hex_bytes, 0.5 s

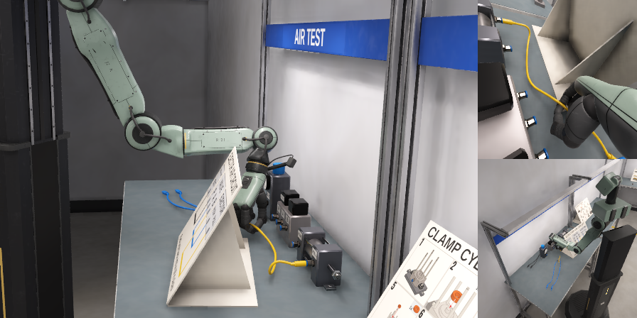R 62 544 1571, 21 97 8, -66 21 -72, 0, tips 22 47 129, 26 60 130, 8 54 76, -14 51 68. Base. Camera 565, 1 21 98, 100 -3 0

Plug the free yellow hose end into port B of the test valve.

9D08B17539F89BA8B6FFF800800800800800800800800800800800800800800800
